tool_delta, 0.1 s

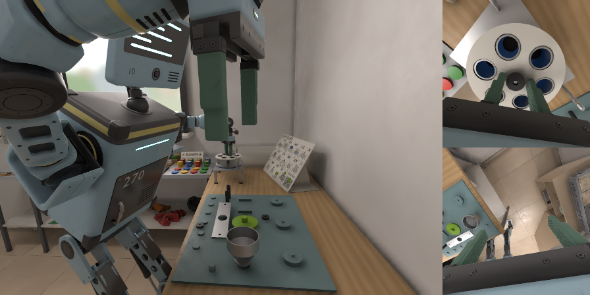R 17 24 253, 0 100 0, -36 0 -93, 110. L 33 349 1424, 0 100 0, 49 0 -87, 39. Base. Camera 517, -1 21 98, 100 4 0

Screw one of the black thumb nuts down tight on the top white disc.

R500500500 L500500500500500479500 B500500500
